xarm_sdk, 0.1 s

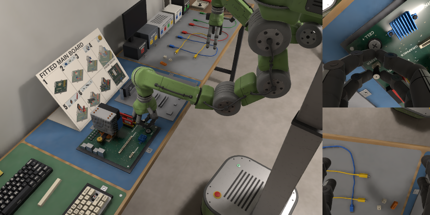R 479 -236 160, 0 0 -100, -34 94 0, 126, tips 18 -74 147, 18 74 147, -18 74 147, -18 -74 147. L 441 361 45, 6 -1 -100, 44 90 2, 0, tips 18 5 146, 18 -8 146, -18 -12 147, -18 13 147. Base. Camera -148 957 930, 46 -56 -69, -78 -63 -2
right.set_servo_cartesian([478.7, -236.5, 159.6, -179.9, -0.2, -159.9])
right.set_gripper_position(850)
right.move_thumb(18.4, -73.8, 146.7)
right.move_index(18.4, 73.6, 146.7)
right.move_middle(-18.4, 73.6, 146.7)
right.move_ring(-18.4, -73.6, 146.7)
left.set_servo_cartesian([441.1, 360.7, 44.5, 179.0, 3.3, 153.8])
left.set_gripper_position(0)
left.move_thumb(18.5, 4.9, 145.6)
left.move_index(18.4, -8.0, 145.9)
left.move_middle(-18.4, -11.6, 147.1)
left.move_ring(-18.4, 12.8, 146.5)
base.move(0.0, 0.0, 0.0)

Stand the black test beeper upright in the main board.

left.set_servo_cartesian([441.1, 360.1, 35.4, 179.3, 4.1, 154.8])
left.move_thumb(18.5, 2.4, 144.4)
left.move_index(18.4, -4.9, 144.7)
left.move_middle(-18.4, -4.5, 144.4)
left.move_ring(-18.4, 6.6, 144.2)
